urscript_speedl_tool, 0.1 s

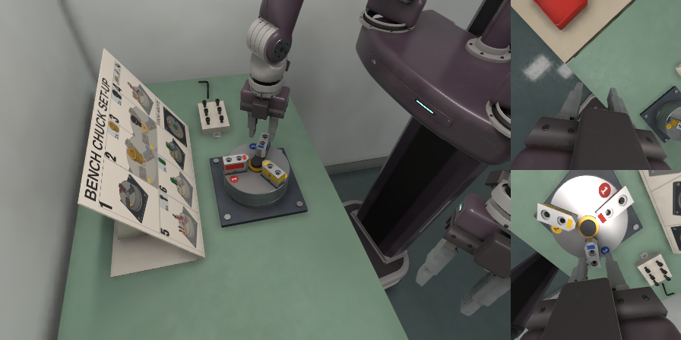R 34 490 517, 0 100 0, -96 0 27, 36. L 267 395 131, -22 94 -27, -78 -1 63, 48. Base. Camera 624, 3 77 63, 100 -4 0

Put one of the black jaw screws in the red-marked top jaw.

speedl(in_tool([-0.129, 0.146, -0.018, 0.00, 0.01, -0.32]), a=5) # right
rq_move(158) # right
speedl(in_tool([0.000, 0.000, 0.000, 0.00, 0.00, 0.00]), a=5) # left
rq_move(125) # left
set_base([0.000, 0.000, 0.00])
